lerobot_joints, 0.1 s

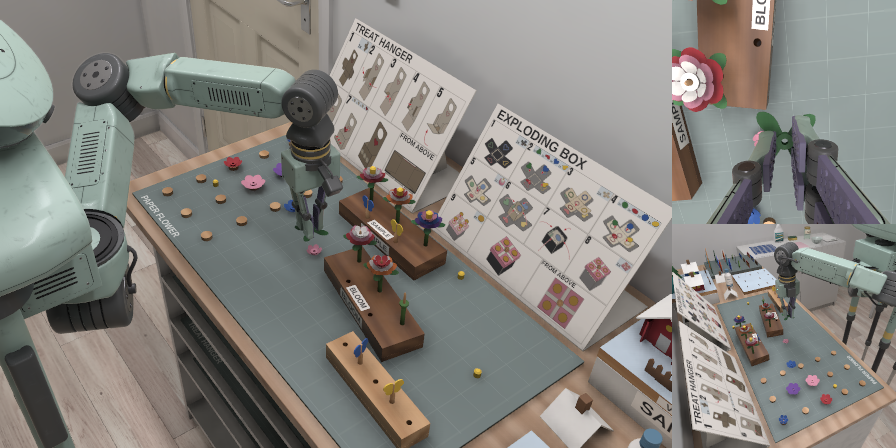R joints -64 112 70 117 61 96 37, 611 -7 128, 0 0 -100, -100 9 0, 12. Torso joints 613. Base. Camera 78 -826 955, 44 62 -65, 82 -57 1
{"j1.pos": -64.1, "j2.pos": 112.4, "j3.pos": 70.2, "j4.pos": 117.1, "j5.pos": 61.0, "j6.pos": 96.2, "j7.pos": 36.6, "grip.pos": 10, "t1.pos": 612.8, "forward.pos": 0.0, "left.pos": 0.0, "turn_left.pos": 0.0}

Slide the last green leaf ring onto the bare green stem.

{"j1.pos": -54.2, "j2.pos": 112.3, "j3.pos": 70.1, "j4.pos": 113.7, "j5.pos": 61.5, "j6.pos": 97.9, "j7.pos": 31.0, "grip.pos": 8, "t1.pos": 611.7, "forward.pos": -0.1, "left.pos": -0.2, "turn_left.pos": 0.0}
